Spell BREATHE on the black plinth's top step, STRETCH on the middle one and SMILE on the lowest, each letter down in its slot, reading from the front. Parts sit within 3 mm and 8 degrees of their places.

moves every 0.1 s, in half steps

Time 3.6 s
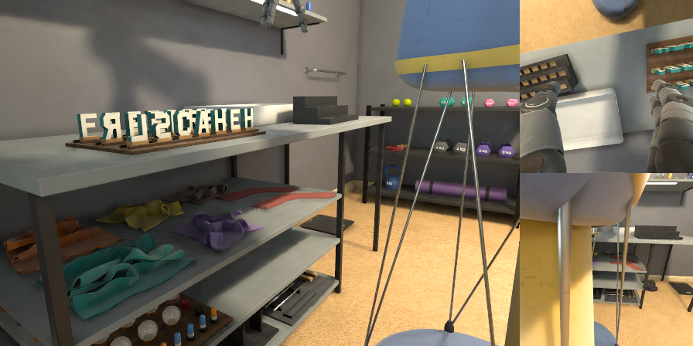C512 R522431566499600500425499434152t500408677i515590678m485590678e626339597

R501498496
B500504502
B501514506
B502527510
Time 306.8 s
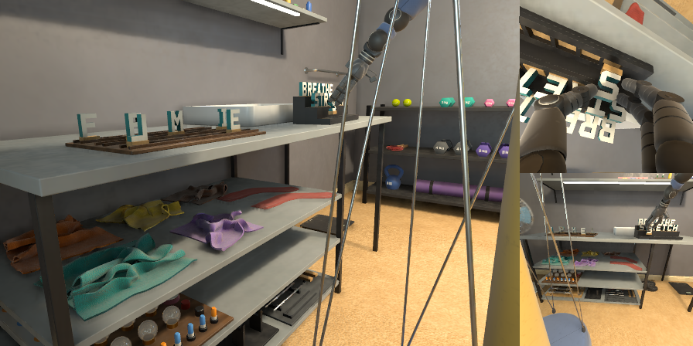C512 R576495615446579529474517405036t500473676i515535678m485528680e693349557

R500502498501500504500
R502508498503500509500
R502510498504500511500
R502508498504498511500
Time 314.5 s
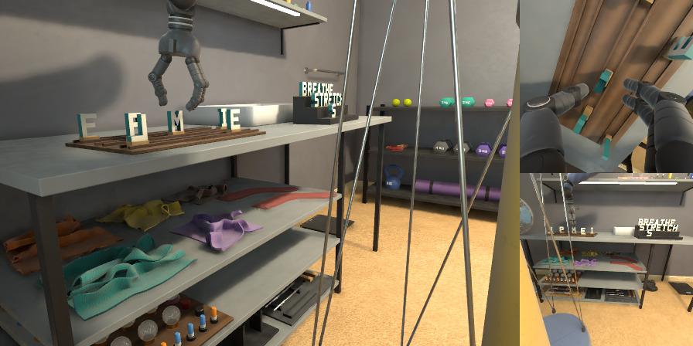C512 R443495484487599510597515480059t500458676i515538678m485540678e520373552

hold
Rt500506500i500495500m500494500
Ri500495501m500496502
Ri500495500m500496501
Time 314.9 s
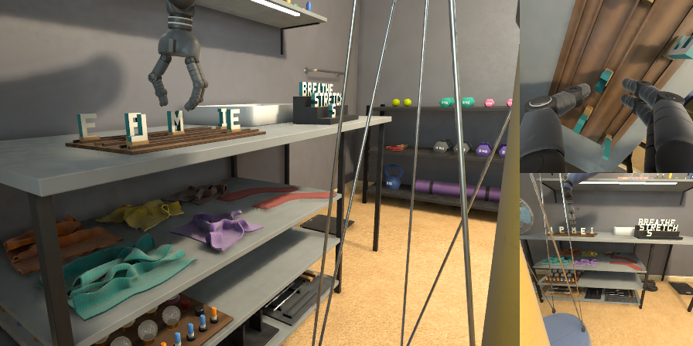C512 R443495484487599510597515480051t500462676i515535678m485537678e520373552

Ri500494500m500496501
Ri500494500m500496501
Ri500494500m500496501
Rm500495500
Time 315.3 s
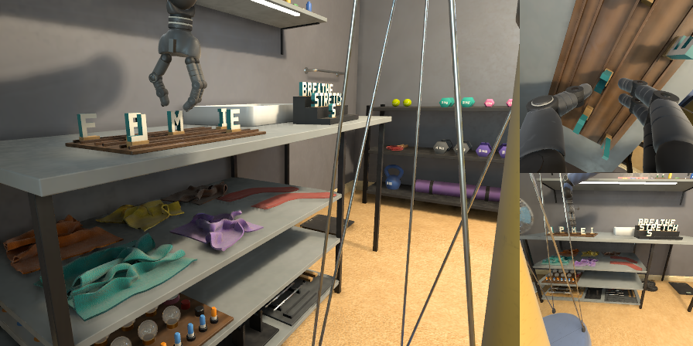C512 R443495484487599510597515480045t500464676i515528678m485533680e520373552

Rm500494500
Rm500494500
Rm500494500
Rm500494499
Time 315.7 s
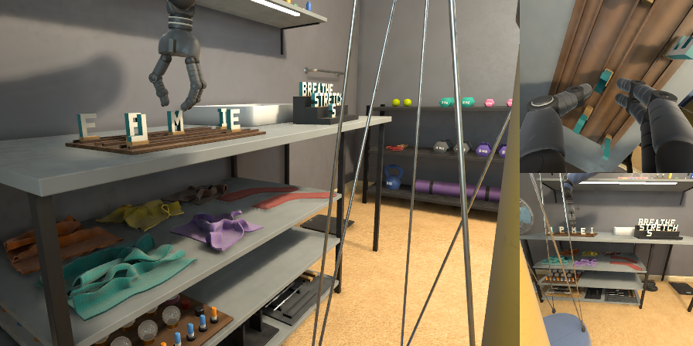C512 R443495484487599510597515480040t500464676i515526678m485526680e520373552

Rm500493499
Rm500493499
R498504498m500494499
R498510500m500494499
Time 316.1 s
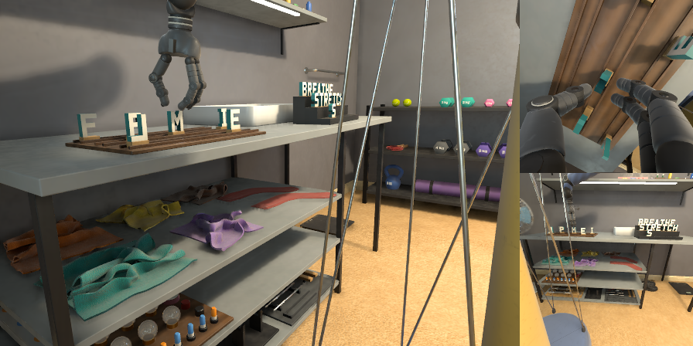C512 R442495484487599510597515480036t500464676i515526678m485518679e520374552

R498518500m500494499
R500522498m500494499
R501522496m500494499
R500518498m500495499
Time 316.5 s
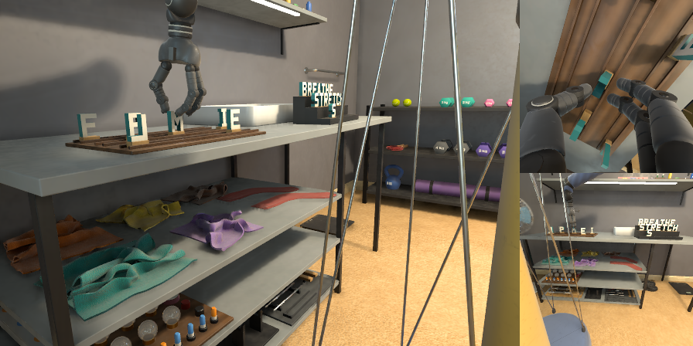C512 R442500484487599510597515480033t500464676i515526678m485511677e520377551

R500510498
hold
hold
Rt500504500m500494497
Rm500492496
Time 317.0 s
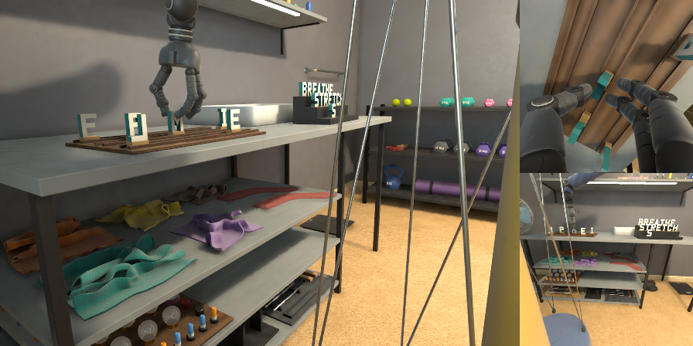C512 R442501484487599510597515480030t500465676i515526678m485507676e520378551

hold
Rm500495497
Rm500496497
Rt500501500m500496497
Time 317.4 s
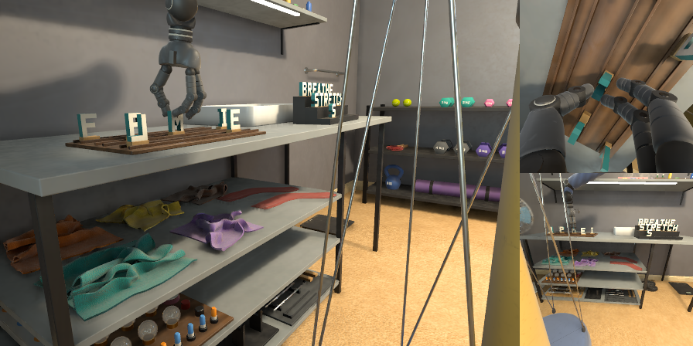C512 R442501484487599510597515480024t500467676i515526678m485500672e520378551

Rt500502501m500495497
Rt500504501m500494496
Rt500505500
Rt500506499
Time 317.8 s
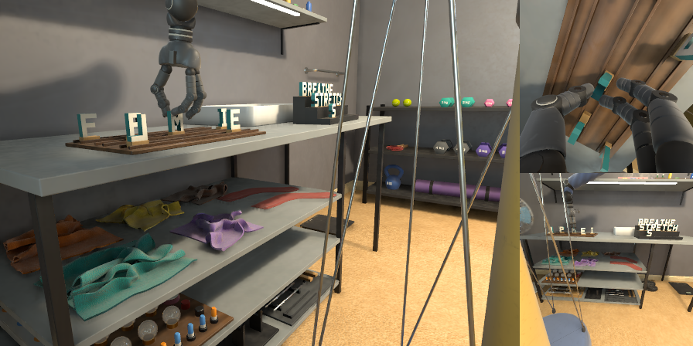C512 R442501484487599510597515480022t500467678i515526678m485498670e520378551

Rt500506498
hold
hold
hold
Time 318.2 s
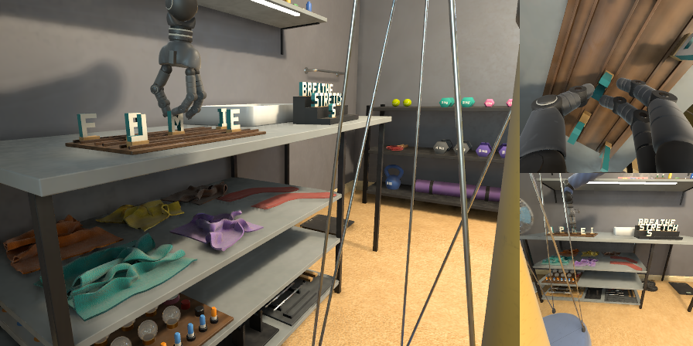C512 R442501484487599510597515480022t500468677i515526678m485499670e520378551

R500496498
R504480501
R511460508
R530446528
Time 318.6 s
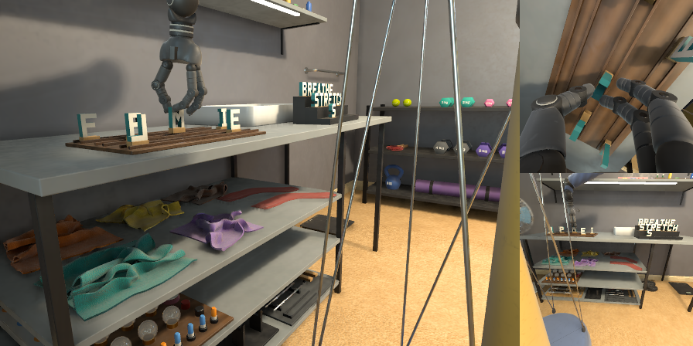C512 R443497486486599510597515480022t500468677i515526678m485499670e522375553

R552442548
R575446570500498500500
R587454581e598460566
R592460586e610460566
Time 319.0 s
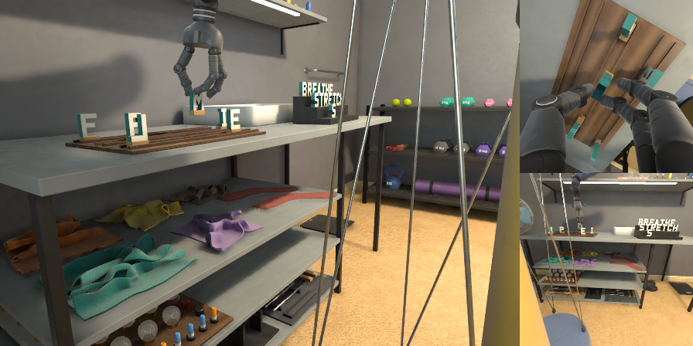C512 R458486500486598510597516481022t500468677i515526678m485499670e539366566

R590462585500498498500e613464559
R592466586e620466554
R590466585502498498500
R590468585
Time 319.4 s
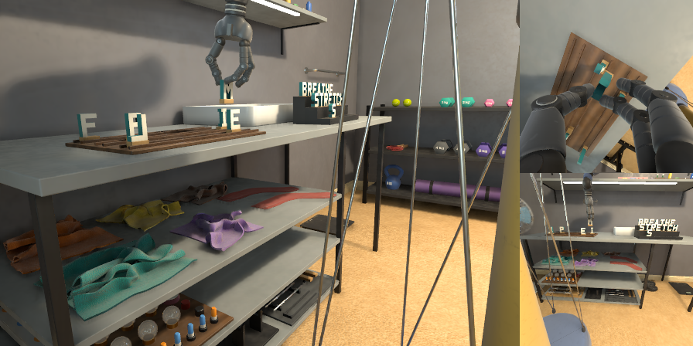C512 R477479520486598510597516482022t500468677i515526678m485499670e564359579

R592468588500498498500
R594472588500498498500
R592474588e639476519
R592476588500498498500e638474511
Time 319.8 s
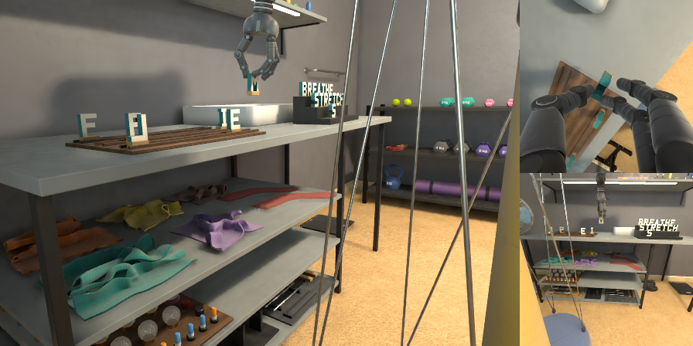C512 R495474537486598510597516484022t500468677i515526678m485499670e594353586

R592478588e640480503
R594482586502498498500e641484497
R594484588502498500500e639488486
R594484588502498500500e634488479
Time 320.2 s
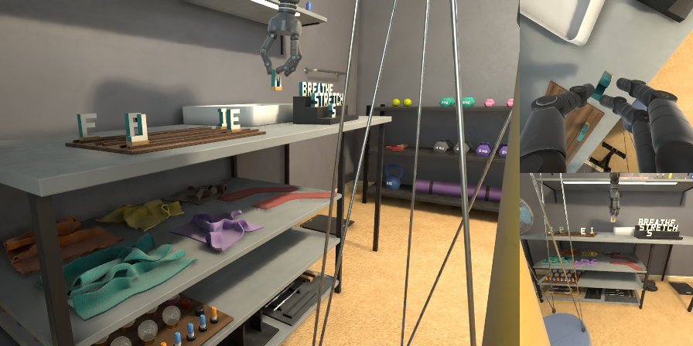C512 R517470560486598511598516486022t500468677i515526678m485499670e624349585

R596488588502498498500e628490476
R596492588502498498500e621494471
R594494590e614494467
R596496590502498500500e610494463
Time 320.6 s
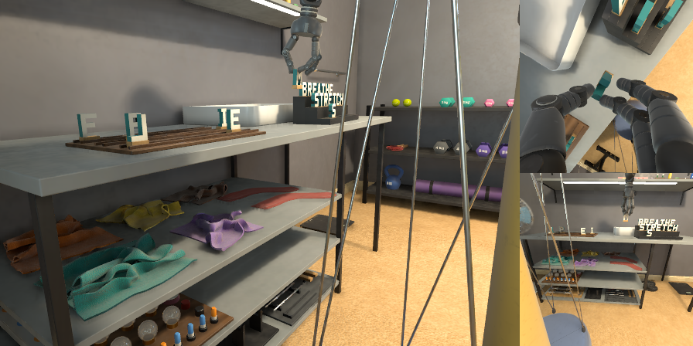C512 R537468580486598511598516487022t500468677i515526678m485499670e650347580

R594498590
R594500588502498500500
R594502588
R596510588502498498500
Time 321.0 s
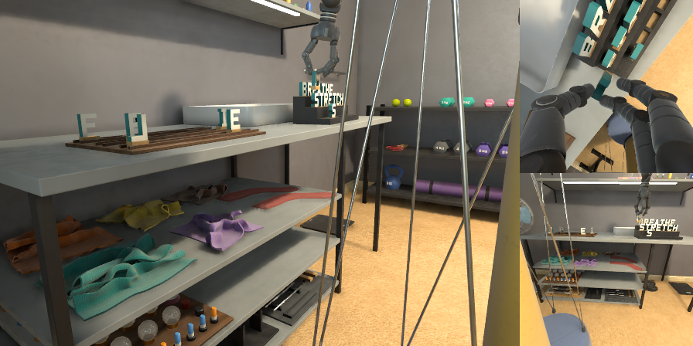C512 R557469601485598512598516489022t500468677i515526678m485499670e670347572

R594516588
R588524585502498500500
R582534578
R565550558
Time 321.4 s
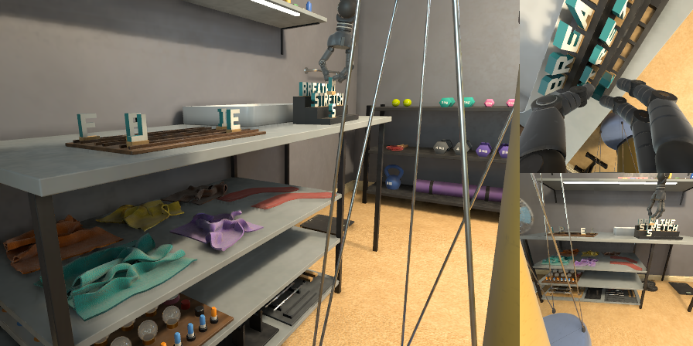C512 R577475620485598512598516491022t500468677i515526678m485499670e679348567

R544560538e493508505
R520570516502498498500e477506514
R502572500
R496558491
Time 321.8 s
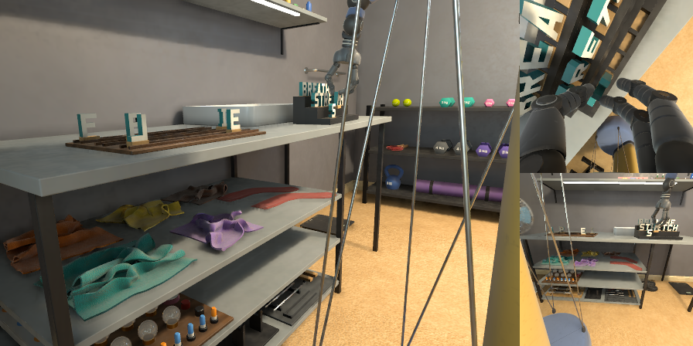C512 R582490626486598512598515492022t500468677i515526678m485499670e676349569

R497538491
R499514494
R499502494
hold
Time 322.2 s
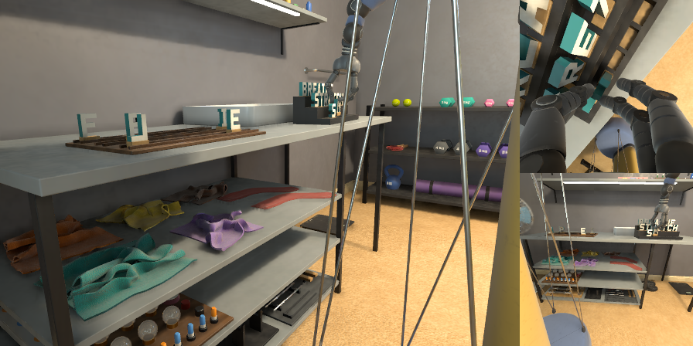C512 R582496626486598512598515492022t500468677i515526678m485499670e674351570

hold
hold
hold
hold
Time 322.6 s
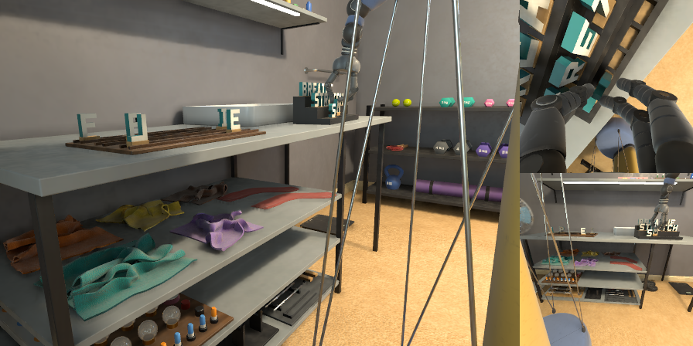C512 R582496626486598512598515492022t500468677i515526678m485499670e674351570

R498496498
hold
R499496496
hold
hold
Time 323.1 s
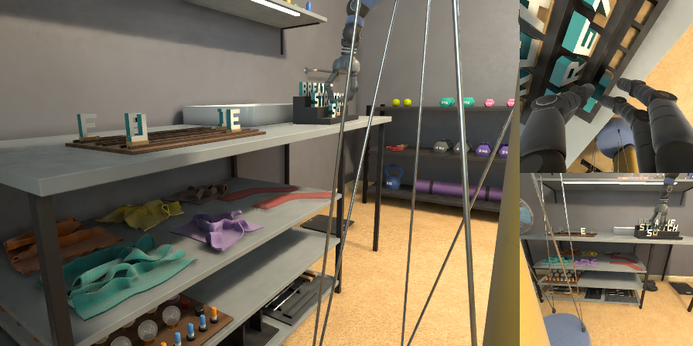C512 R581496625486598512598515492022t500468677i515526678m485499670e674351570

R502500498497500504500
R504506499
R504508499
R500510498500500502500
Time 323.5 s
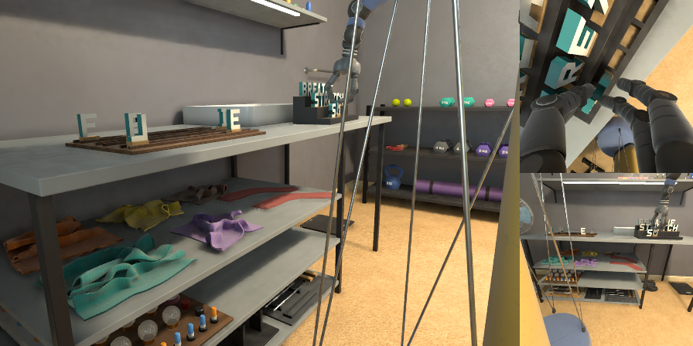C512 R582498626484598511598517491022t500468677i515526678m485499670e674351570

R498512498
R500512498
hold
R501498496
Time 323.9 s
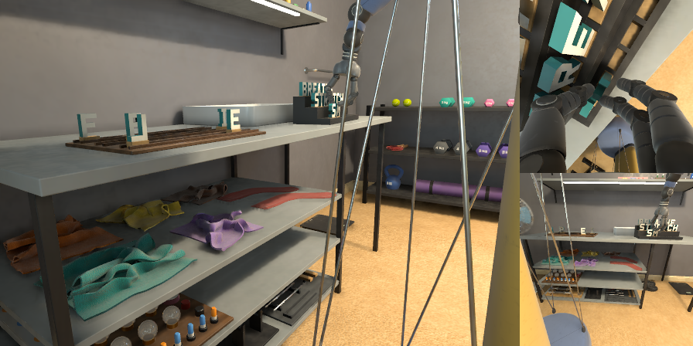C512 R582500626483598511598517491022t500468677i515526678m485499670e673352570

hold
hold
hold
hold
Rt500492500m500507504
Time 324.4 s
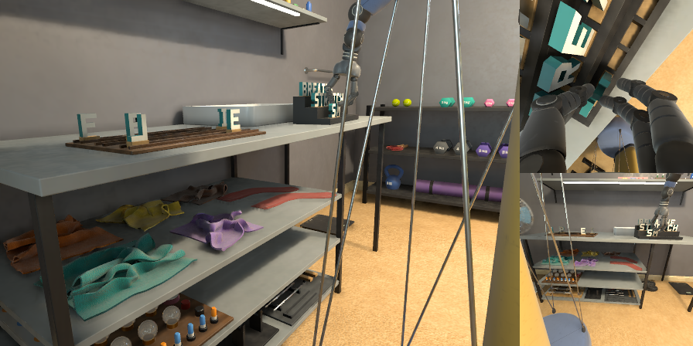C512 R582500626483598511598518491022t500468677i515526678m485499670e673352570

Rt500493500m500508504
Rt500493499m500508504
Rm500505503
Rt500498500m500502502
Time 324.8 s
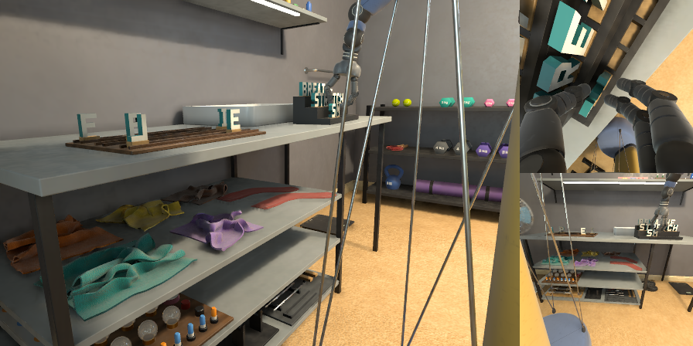C512 R582500626483598511598518491033t500461676i515526678m485507675e673352570

Rt500500501
Rt500502500m500500501
Rt500505500
Rt500506500
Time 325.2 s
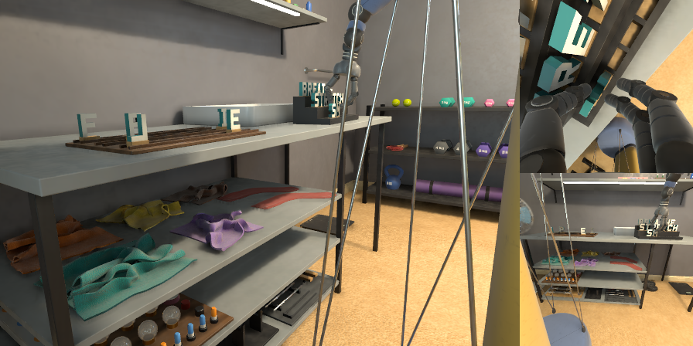C512 R582500626483598511598518491031t500464677i515526678m485508677e673352570

Rt500504500
Rt500500501
Rt500498500
hold
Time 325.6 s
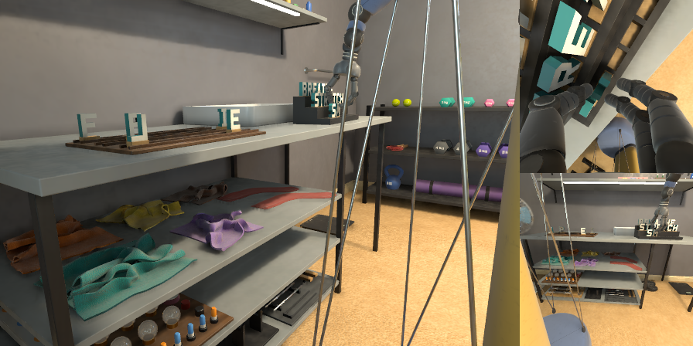C512 R582500626483598511598518491030t500465677i515526678m485508677e673352570

hold
Rm500501500
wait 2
R499476494
R496456487
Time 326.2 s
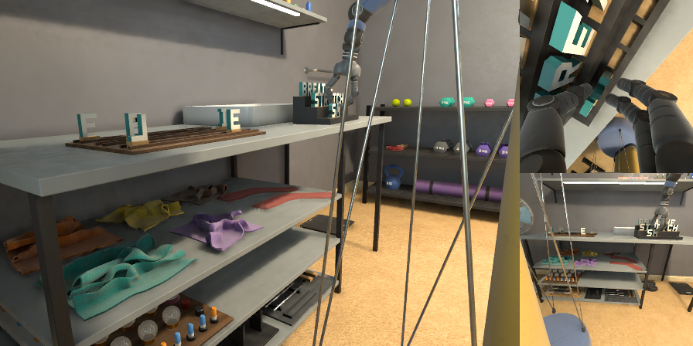C512 R582499625483598511598518491031t500464677i515526678m485509677e674352570

R487442469
R473442446
R449450422500502498500
R428464404498502498500
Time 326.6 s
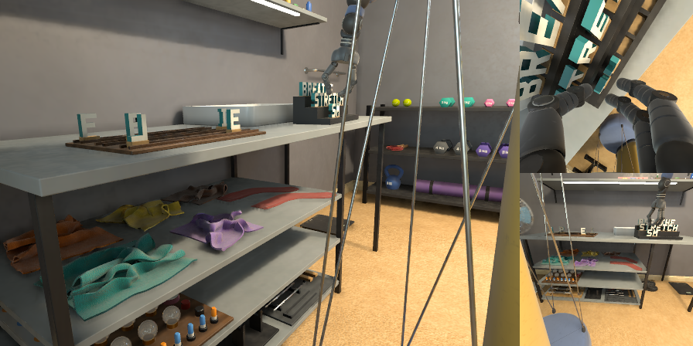C512 R576487615483598512598518491031t500464677i515526678m485509677e677349568

R412478401498502500500e453498526
R399484405498502500500e437504533
R394486414498504500500e420508539
R391490416e409508541
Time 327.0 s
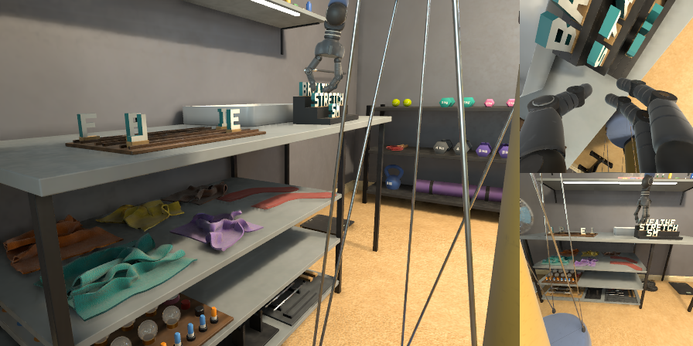C512 R556484595484598511598517489031t500464677i515526678m485509677e665350574

R389490417498502500500
R389490417498504500500
R387490417
R391492417500502500500e381512529
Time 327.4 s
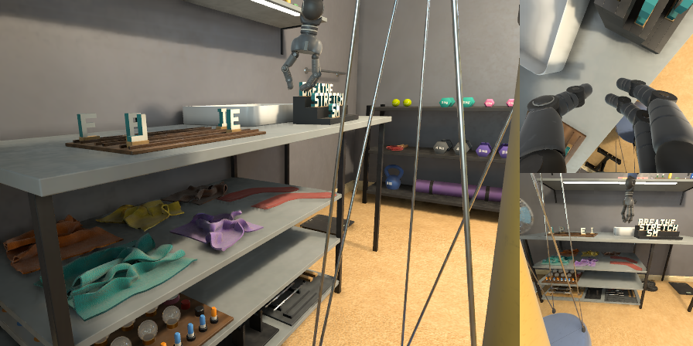C512 R532483577485598510598517486031t500464677i515526678m485509677e642352582

R391492416500504500500e373506526
R392490414
R394492412498502500500
R394496410498502500500
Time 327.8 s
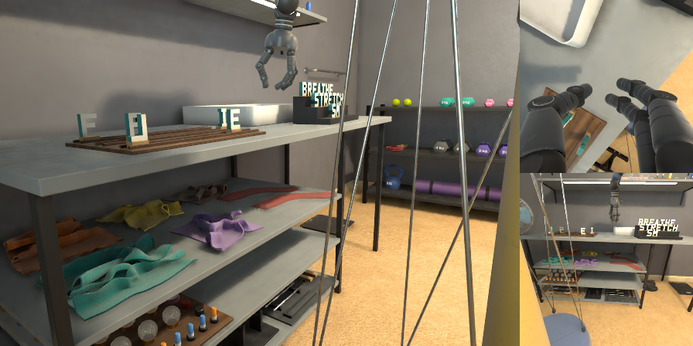C512 R509482558485598510597516484031t500464677i515526678m485509677e614354586

R395500408500504500500e362514500
R396502410
R398510411500502500500
R404522412
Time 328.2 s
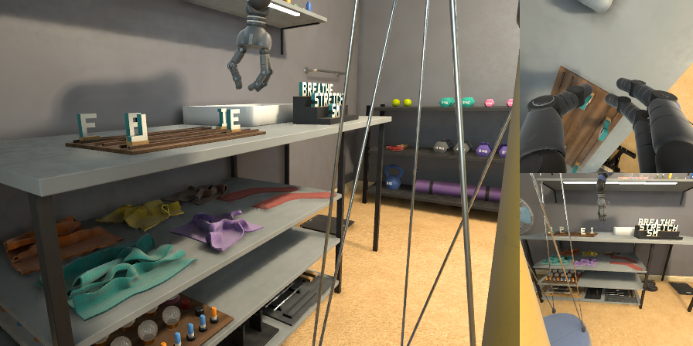C512 R487483539486599510597516481031t500464677i515526678m485509677e583358584

R418536424500502500500e391536472
R441546443e417536473
R466542465
R487532483
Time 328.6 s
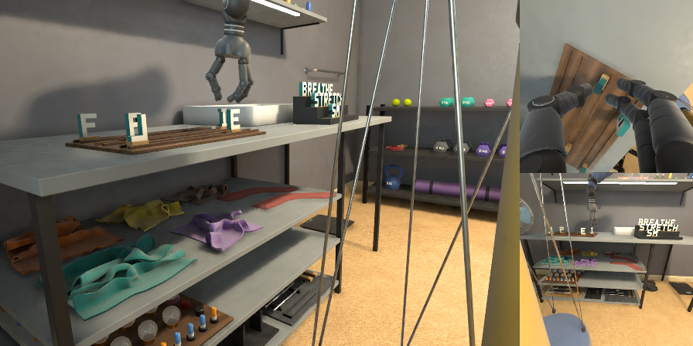C512 R473492526487599510597515480031t500464677i515526678m485509677e563366578

R499516496
R500504498
hold
hold
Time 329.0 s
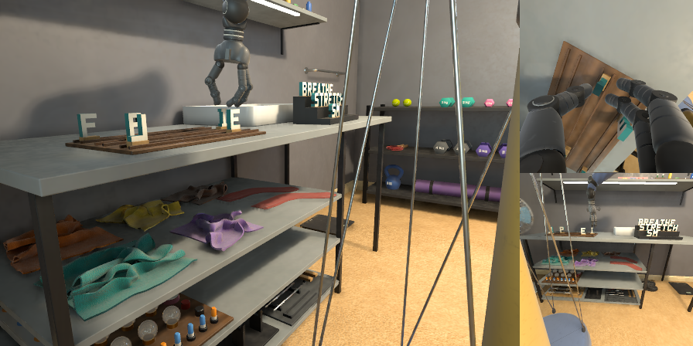C512 R472495526486599510597515480031t500464677i515526678m485509677e563367577

R498502498
R498508502
R498516502
R500520498
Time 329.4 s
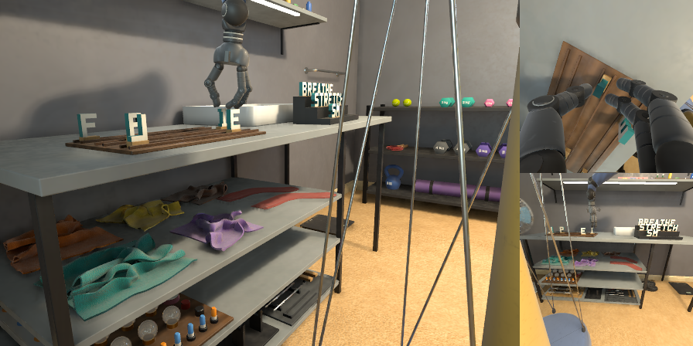C512 R472497526486599510597515480031t500464677i515526678m485509677e563369577

R501520496
R500516498
R500508498
hold
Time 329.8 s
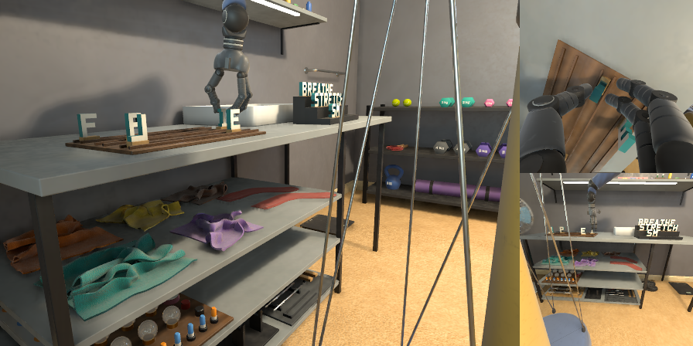C512 R472501526486599510597515480031t500464677i515526678m485509677e563371576

hold
Rt500504500m500493497
Rm500491496
Rt500503500m500492496
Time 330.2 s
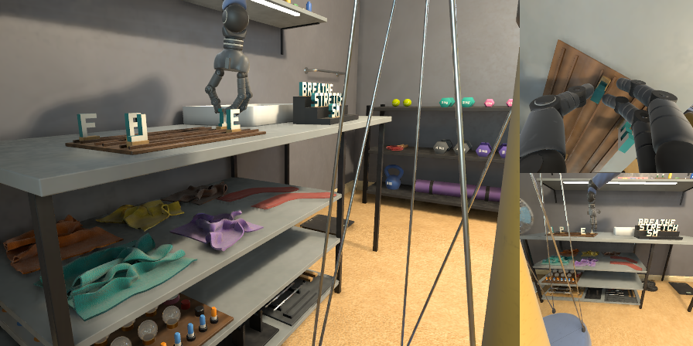C512 R472501526486599510597516480024t500468677i515526678m485502674e563371576

Rm500495497
Rm500496497
Rm500495497
Rt500502499
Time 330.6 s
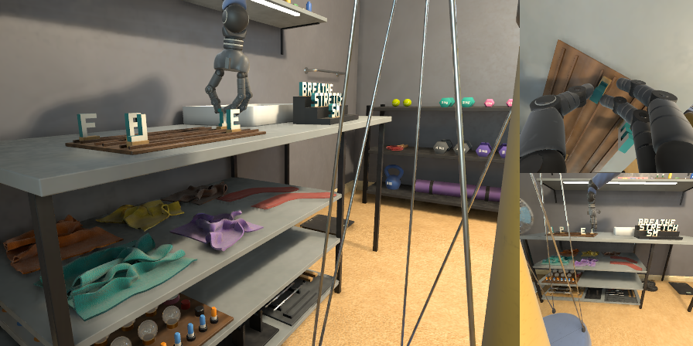C512 R472501526486599510597516480023t500467677i515526678m485499671e563371576

Rm500496498
Rt500504499
hold
hold
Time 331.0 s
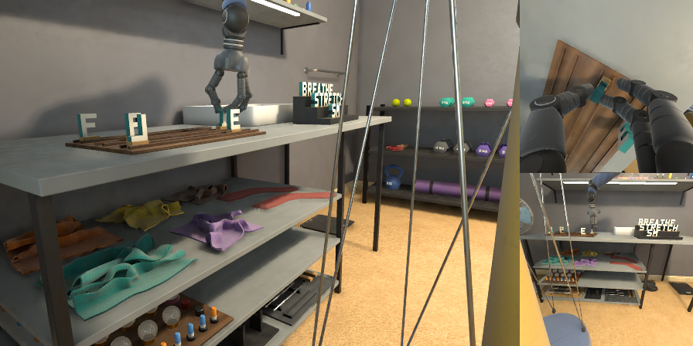C512 R472501526486599510597516480022t500468676i515526678m485499671e563371576

hold
R500496498
R504480501
R511460506
R530442524
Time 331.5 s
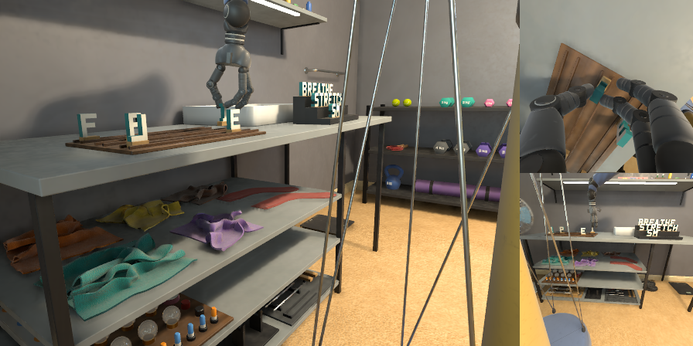C512 R474496528486598510597516481022t500468676i515526678m485499671e565369577

R553434544e572452527
R578438565500498500500e604450531
R591446579e625454528
R599460585500498498500
